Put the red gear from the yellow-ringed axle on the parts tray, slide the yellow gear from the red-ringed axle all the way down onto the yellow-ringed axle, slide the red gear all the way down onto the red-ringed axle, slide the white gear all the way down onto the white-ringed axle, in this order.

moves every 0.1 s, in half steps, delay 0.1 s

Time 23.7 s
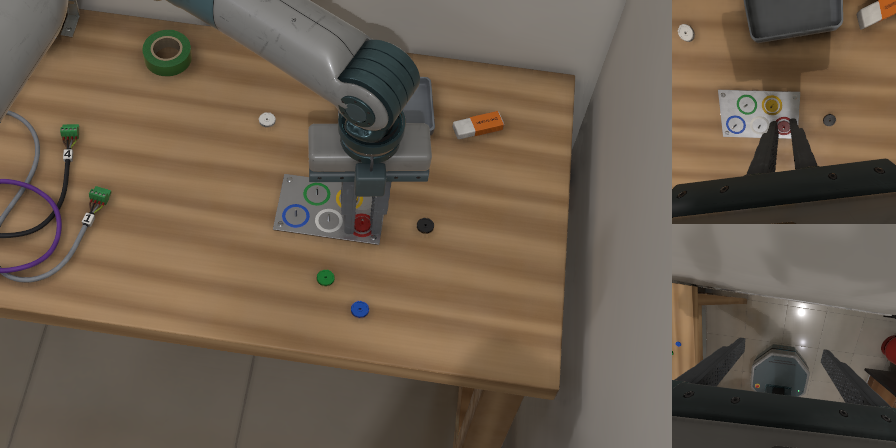C560 R535721286500600500486500401128e483667219 L514791420500600500600500503020e438705454

L498500498500500500510
L498500498500500500509
L500500500
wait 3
L498478500
L496458502500500500504
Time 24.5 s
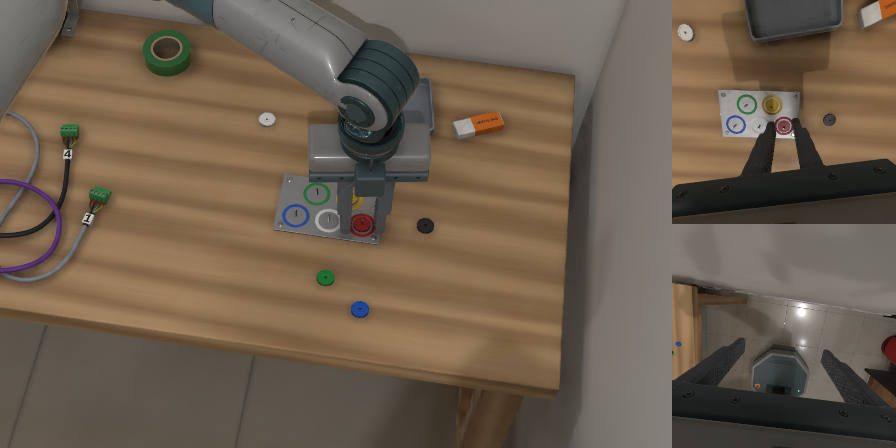C560 R535721286500600500485500401128e483667219 L514791420500600500600500503028e438706454

L489444511
L476444524
L458452546
L442464568
L429476583
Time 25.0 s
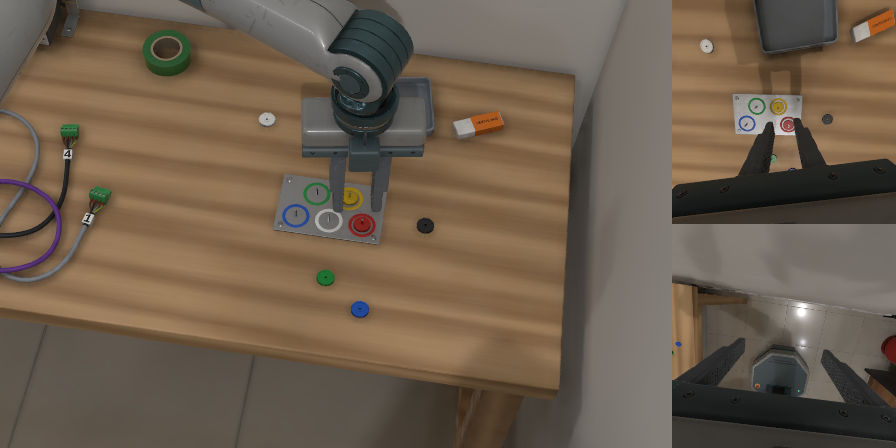C560 R535721286500600500486500401128e483667219 L512782424500600500600500503032e432706455

L422484592
L418492594e405546513
L418498594e408548509
L424506590e420546504
L429512583e432538500
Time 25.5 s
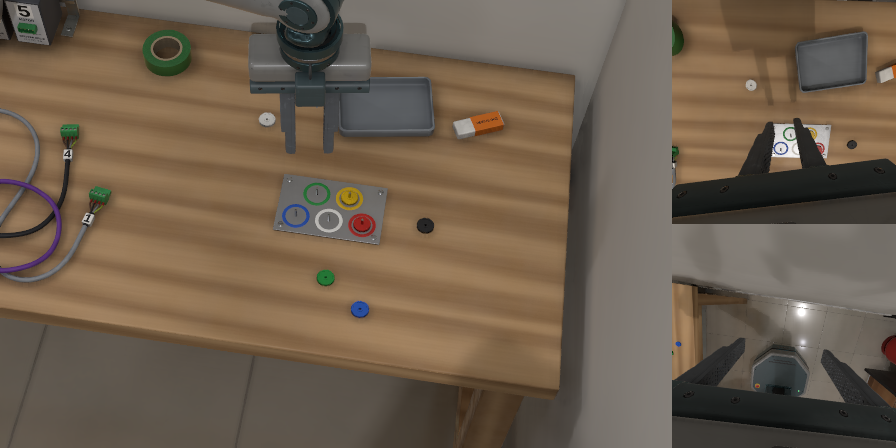C560 R535721286500600500485500401128e483667219 L497779443500600499600500503032e413715459

L440518570e442532497
L451522555
L467524537
L480524522
hold
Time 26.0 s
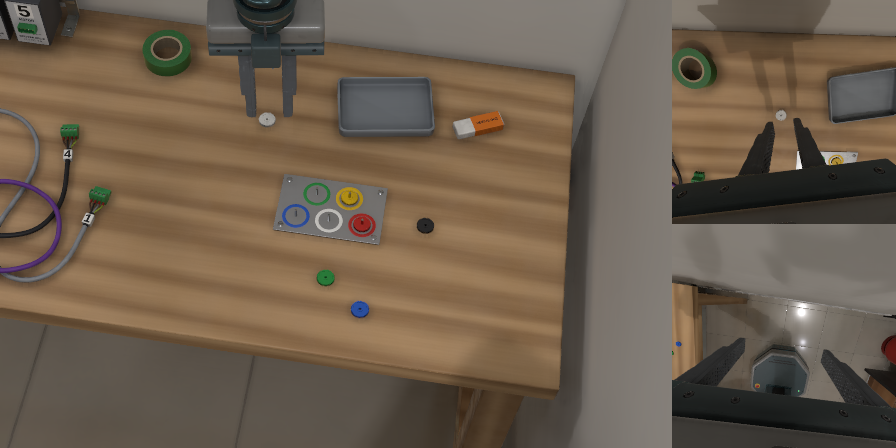C560 R535721286500600500486500401128e483667219 L485783457500600499600500503032e400722459

L494506503
hold
hold
hold
L500510498
L502522500
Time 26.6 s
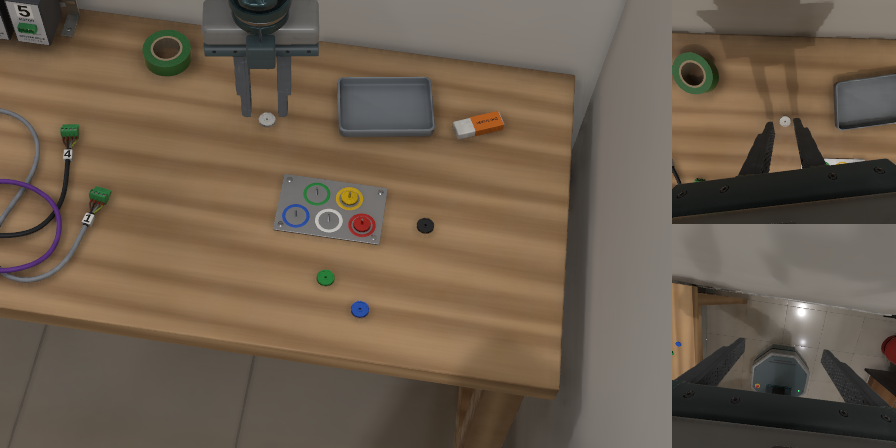C560 R535721286500600500486500401128e483667219 L484786458500600500600500503032e399722459

L502528500
L500526500
L498520498
L498512498
hold
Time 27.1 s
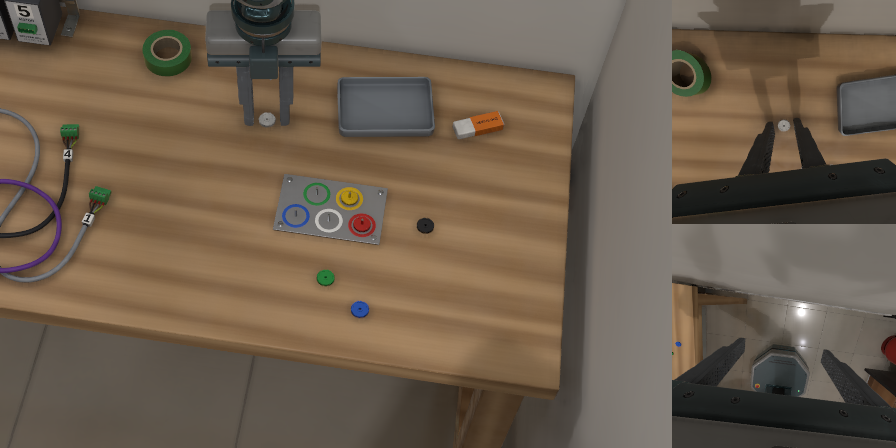C560 R535721286500600500486500401128e483667219 L485791458499600500600501503032e400722459

hold
hold
L498498498500500500482
hold
hold
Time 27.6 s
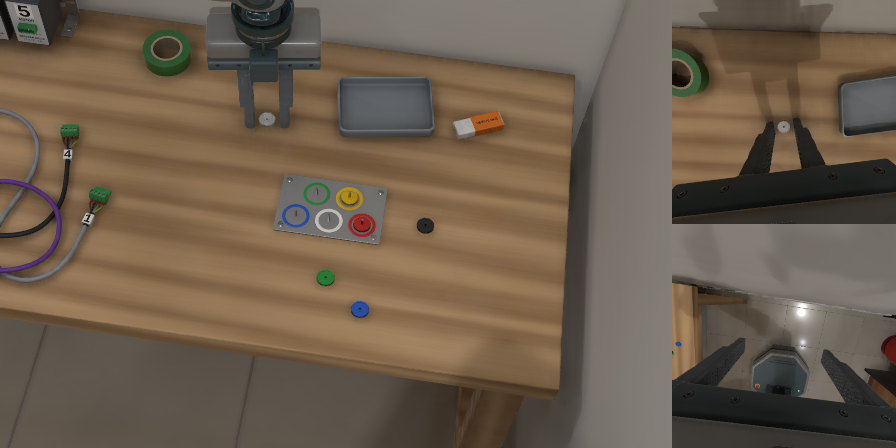C560 R535721286500600500486500401128e483667219 L485792458500600500600500503020e400722459

hold
L498498498500500500493
hold
L498498498500500500504
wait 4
L498474498
L498452496
L506438483e512500501
L515440466e524494502
L532452439
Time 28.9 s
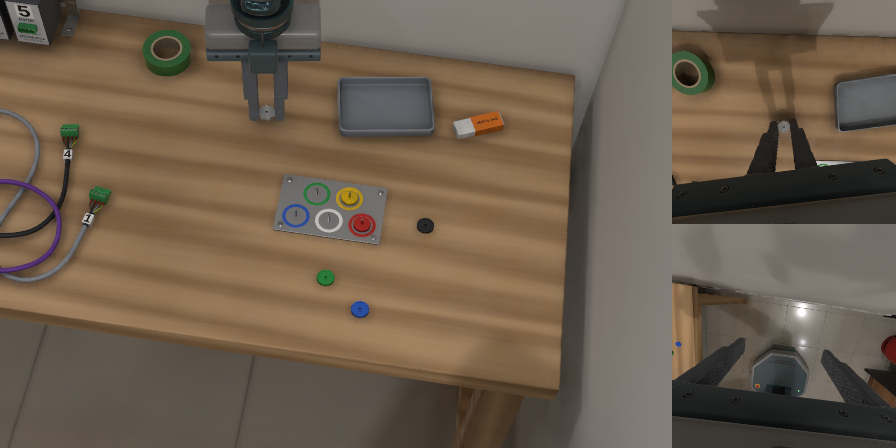C560 R535721286500600500486500401128e483667219 L485786458500600500600500503019e400722459

L544464415
L555476396
L560488386
L558498386
L554508392
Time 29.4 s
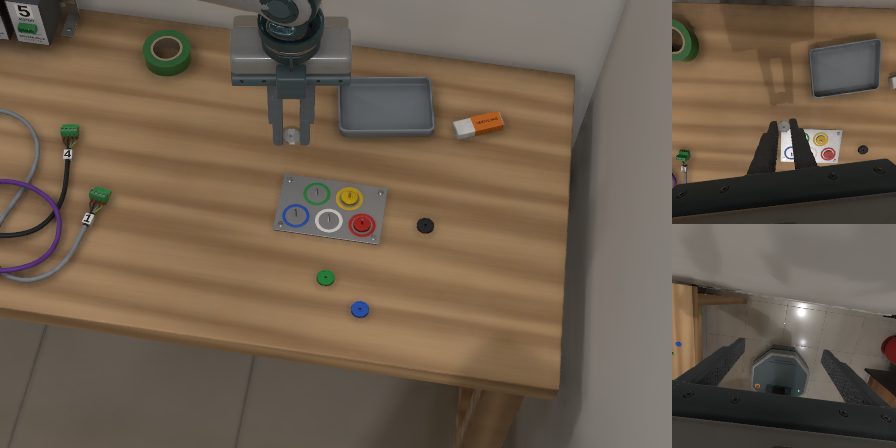C560 R535721286500600500485500401128e483667219 L494780441499600500600501503019e411716459

L546518409
L537524426
L523526450
L513524469
L504518484
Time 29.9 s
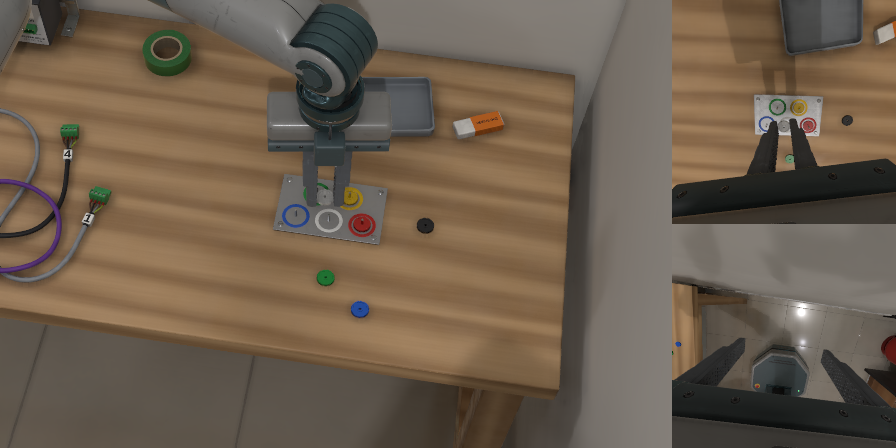C560 R535721286500600500486500401128e483667219 L504784424499600500600501503019e426709457

L501512492500500498500
L500506496
hold
hold
hold
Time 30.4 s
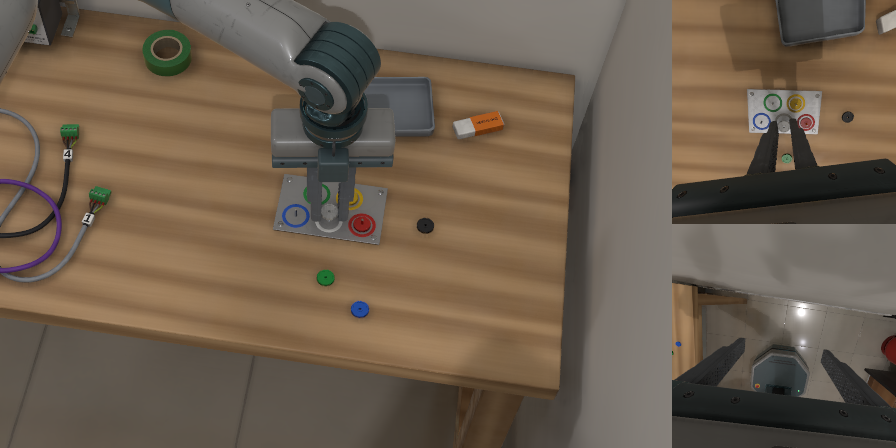C560 R535721286500600500486500401128e483667219 L505787422500600500600500503019e427709457

L498500500
L498504500
L498508500
L498510500
hold
hold
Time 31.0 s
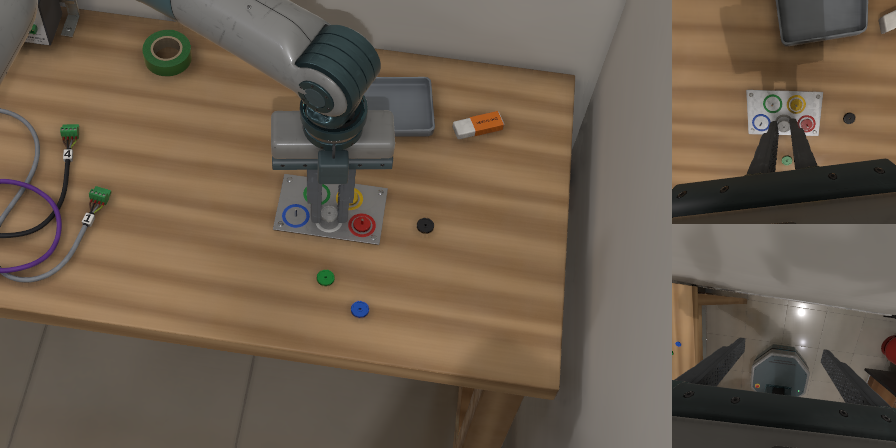C560 R535721286500600500486500401128e483667219 L505788422500600500600500503019e428709457

hold
hold
L498506498
L498512498
L498514498
L498512498
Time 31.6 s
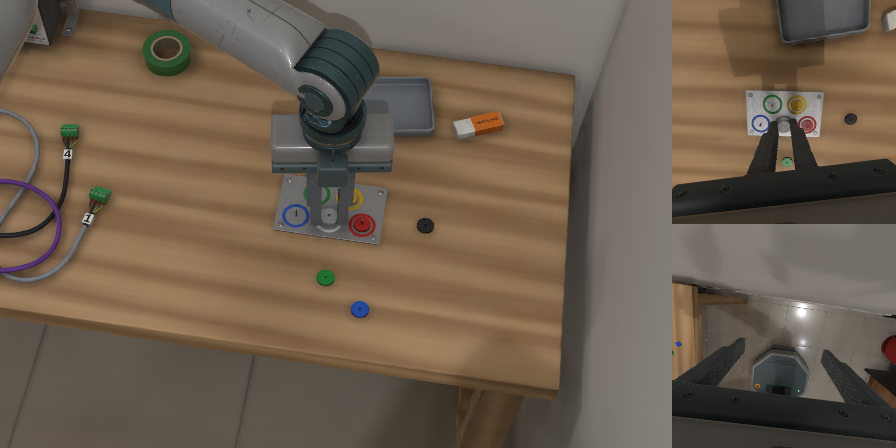C560 R535721286500600500486500401128e483667220 L505790422500600500600500503019e428709457

hold
hold
hold
L498500500500500500510
hold
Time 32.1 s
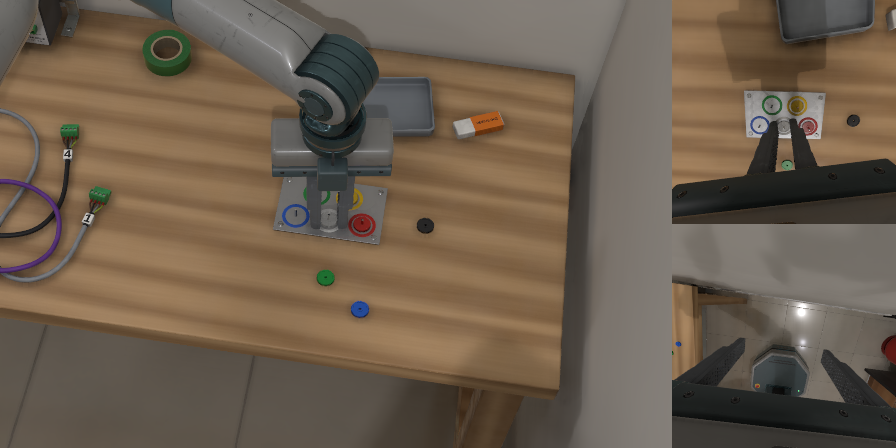C560 R535721286500600500486500401128e483667220 L505791422500600500600500503019e428709457

hold
L498498498
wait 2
L498486498
L498472498
L498446496
L497424492500500500530
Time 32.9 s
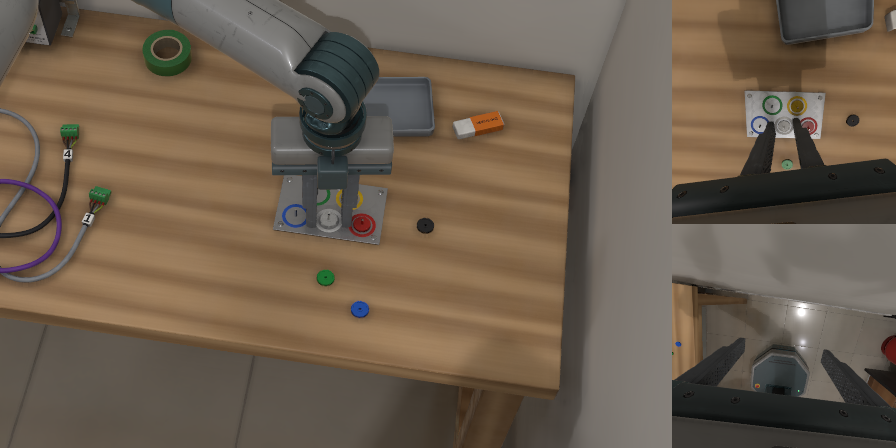C560 R535721286500600500486500401128e483667219 L505790422500600500600500503029e428709457

L494402480
L489392467500500500540
L486394453500500500520
L483404443
L485426447
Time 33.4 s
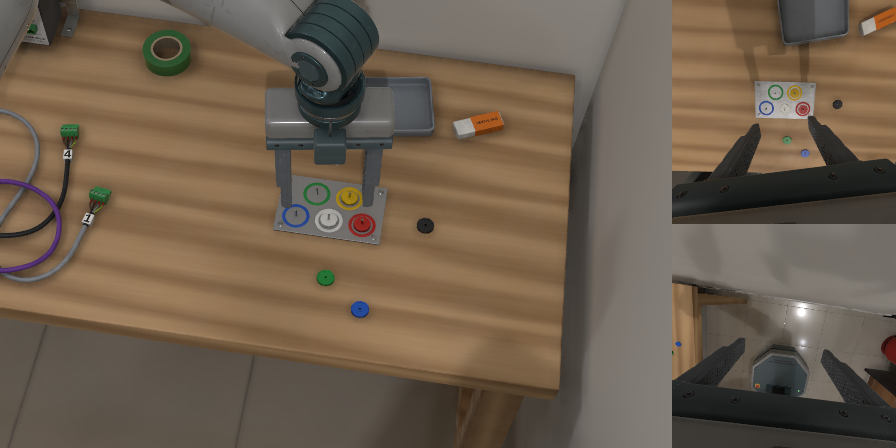C560 R535721286500600500485500401128e483667219 L503772417500600500600500504079e427707457

L488448457
L492472475
L493486487
hold
hold
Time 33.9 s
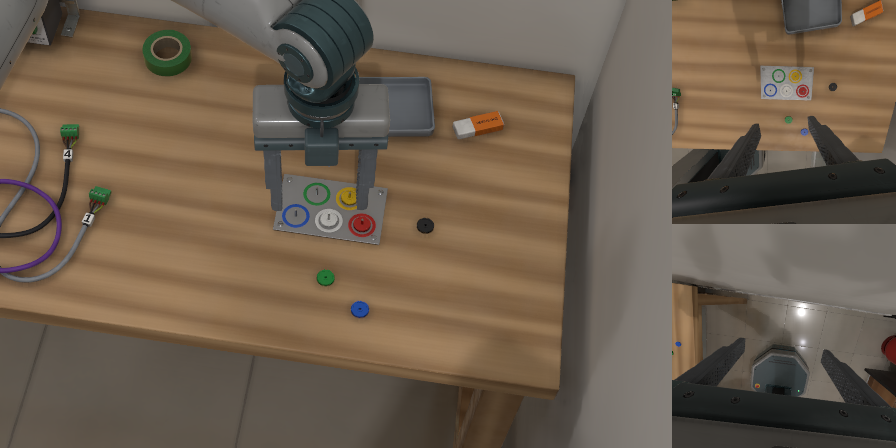C560 R535721286500600500486500401128e483667220 L501761410500600500600500503079e430705456

hold
hold
hold
hold
hold
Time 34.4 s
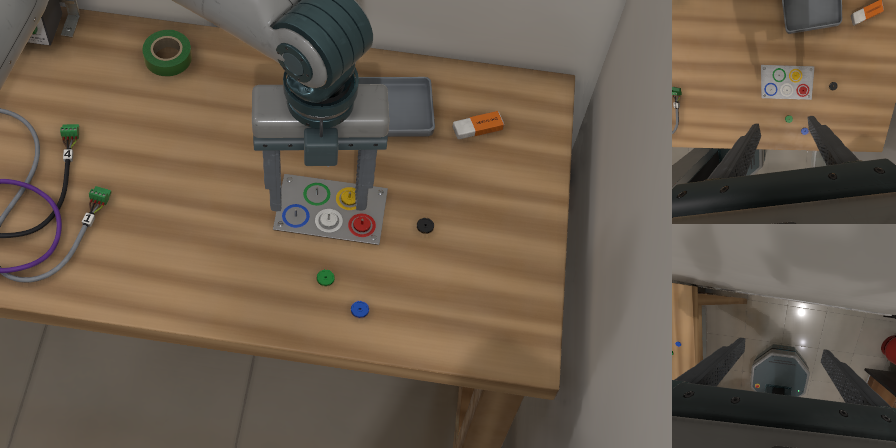C560 R535721286500600500486500401128e483667219 L501761410500600500600500503079e430705456

hold
hold
hold
hold
hold
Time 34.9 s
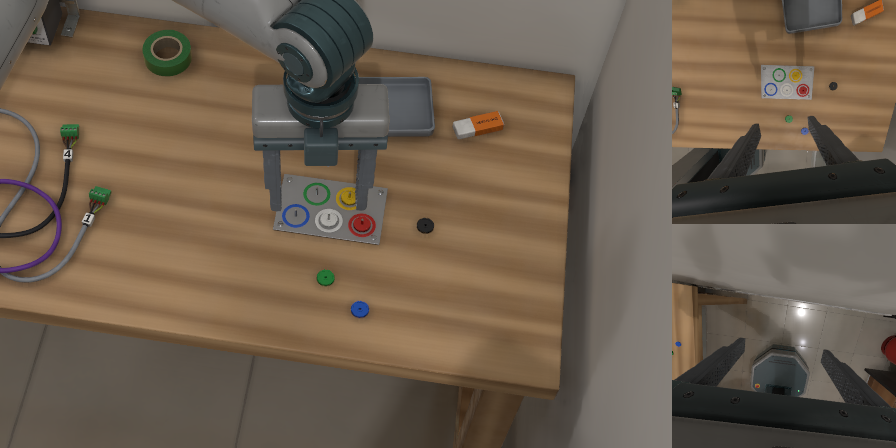C560 R535721286500600500486500401128e483667219 L501761410500600500600500503079e430705456

done
